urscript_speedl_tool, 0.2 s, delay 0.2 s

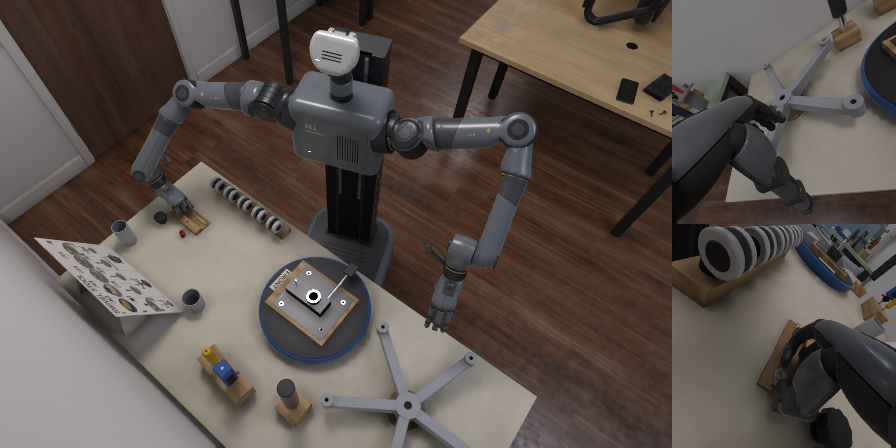R -612 1497 1031, 0 100 1, 78 0 -62, 10, tips 17 28 108, 26 65 109, 6 44 75, -13 40 66. L 289 1315 536, 0 100 0, 33 -1 94, 96, tips 17 13 122, 29 -106 123, 6 -107 125, -18 -107 121. Base. Camera 1516, -1 84 54, 100 1 0

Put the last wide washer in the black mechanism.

speedl(in_tool([0.000, 0.000, 0.000, 0.00, 0.00, 0.00]), a=5) # right
rq_move(240) # right
set_thumb([0.000, 0.023, 0.000]) # right
set_index([-0.002, -0.020, 0.000]) # right
set_middle([0.000, 0.000, 0.000]) # right
set_ring([0.000, 0.000, 0.000]) # right
speedl(in_tool([0.000, 0.000, 0.000, 0.00, 0.00, 0.00]), a=5) # left
rq_move(0) # left
set_thumb([0.000, 0.000, 0.000]) # left
set_index([0.000, 0.000, 0.000]) # left
set_middle([0.000, 0.000, 0.000]) # left
set_ring([0.000, 0.000, 0.000]) # left
set_base([0.000, 0.000, 0.00])
